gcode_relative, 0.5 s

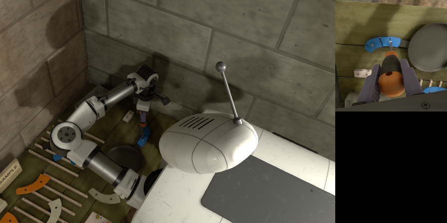R 509 -326 188, 1 1 -100, -34 94 0, 30. Base. Camera 84 434 1237, 26 -60 -76, -87 -49 9

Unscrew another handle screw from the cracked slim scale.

G91 G1 X0.6 Y-0.6 Z0.3 A0.1 B0.4 C-59.4 S21.2
